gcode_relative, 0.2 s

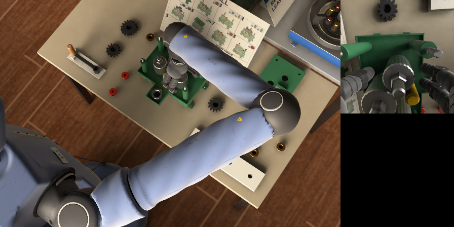R 663 -117 915, 0 0 -100, -100 10 0, 85, tips 0 -54 176, 15 53 178, -15 53 178. Base. Camera 196 -504 2509, 19 20 -96, 59 -81 -5

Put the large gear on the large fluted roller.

G91 G1 X0.3 Y3.4 Z25.5 A0.0 B0.0 C0.0 S85.3
